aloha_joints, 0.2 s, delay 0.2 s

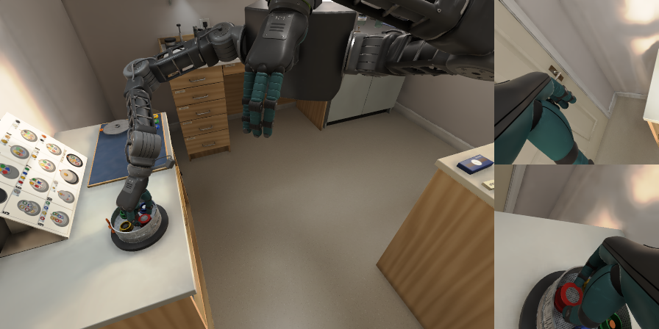R joints 61 58 -77 103 40 -58 58, 591 -279 934, 1 -1 -100, 100 -5 1, 17, tips 15 25 124, 14 69 125, 6 44 68, -10 42 61. L joints 113 34 -77 102 79 -97 66, 520 80 1330, 0 0 -100, -100 0 0, 96, tips 15 12 123, 21 -106 124, 4 -106 125, -13 -107 122. Torso joints 405. Base. Camera 868 211 1537, -67 -32 -67, -40 91 -4
[1.965, 0.590, -1.351, 1.780, 1.382, -1.688, 1.156, 1.00, 0.015, 0.012, 0.123, 0.021, -0.106, 0.124, 0.004, -0.106, 0.125, -0.013, -0.107, 0.122, 1.061, 1.016, -1.347, 1.795, 0.706, -1.014, 1.018, 0.17, 0.015, 0.025, 0.124, 0.014, 0.069, 0.125, 0.006, 0.044, 0.068, -0.010, 0.042, 0.061, 0.405, 0.000, 0.000, 0.000]

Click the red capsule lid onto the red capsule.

[1.965, 0.591, -1.350, 1.781, 1.383, -1.689, 1.155, 1.00, 0.015, 0.012, 0.123, 0.021, -0.106, 0.124, 0.004, -0.106, 0.125, -0.013, -0.107, 0.122, 1.045, 1.008, -1.353, 1.783, 0.690, -1.001, 1.027, 0.01, 0.019, 0.060, 0.111, 0.020, 0.035, 0.111, 0.006, 0.045, 0.064, -0.010, 0.043, 0.056, 0.405, 0.000, 0.000, 0.000]
